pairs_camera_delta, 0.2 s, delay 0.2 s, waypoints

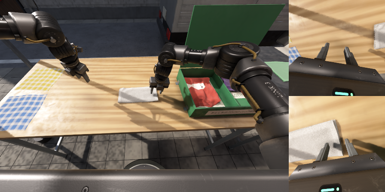R 78 -28 710, -9 53 84, 99 2 10, 51. L -352 -102 618, -9 44 89, 91 39 -10, 49. Base. Head 0 52. Camera 1376, 0 -61 -79

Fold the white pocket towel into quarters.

R: position x=+0 y=+6 z=+8 | L: position x=+0 y=+0 z=+0 rotation rx=+0.0 ry=+0.3 rz=+0.3 | base forward=+0 left=+0 turn_left=+0.0
